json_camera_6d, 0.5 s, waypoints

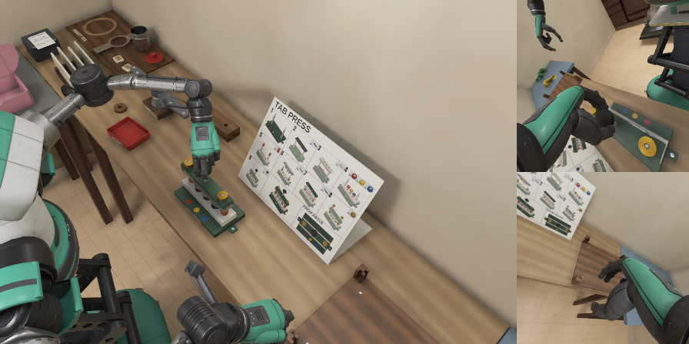R 6 306 795, 0 65 76, 91 -31 26, 50, tips 15 14 124, 24 79 126, 7 79 126, -10 40 66, -21 39 59. L -159 -13 1158, 0 65 76, -13 -76 64, 34, tips 19 -23 124, 24 -69 125, 7 -73 125, -10 -43 56, -22 -42 51. Base. Camera 1064, 0 -64 -77
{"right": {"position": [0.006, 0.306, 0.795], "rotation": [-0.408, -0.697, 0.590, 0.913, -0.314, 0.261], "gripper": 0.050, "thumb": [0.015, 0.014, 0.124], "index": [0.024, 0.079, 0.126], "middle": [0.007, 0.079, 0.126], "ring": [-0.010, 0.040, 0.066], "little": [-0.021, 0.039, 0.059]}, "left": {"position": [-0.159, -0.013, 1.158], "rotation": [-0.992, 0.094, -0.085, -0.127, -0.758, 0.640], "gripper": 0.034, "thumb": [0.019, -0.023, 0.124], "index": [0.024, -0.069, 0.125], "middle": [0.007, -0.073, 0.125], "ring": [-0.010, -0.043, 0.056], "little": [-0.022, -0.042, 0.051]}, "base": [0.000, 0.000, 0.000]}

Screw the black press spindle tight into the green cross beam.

{"right": {"position": [0.008, 0.306, 0.796], "rotation": [-0.411, -0.697, 0.587, 0.912, -0.316, 0.263], "gripper": 0.050, "thumb": [0.015, 0.014, 0.124], "index": [0.024, 0.079, 0.126], "middle": [0.007, 0.079, 0.126], "ring": [-0.010, 0.040, 0.066], "little": [-0.021, 0.039, 0.059]}, "left": {"position": [-0.154, -0.013, 1.158], "rotation": [-0.993, 0.091, -0.078, -0.119, -0.761, 0.638], "gripper": 0.043, "thumb": [0.018, -0.016, 0.125], "index": [0.024, -0.075, 0.125], "middle": [0.007, -0.078, 0.125], "ring": [-0.010, -0.044, 0.056], "little": [-0.021, -0.042, 0.051]}, "base": [0.000, 0.000, 0.000]}
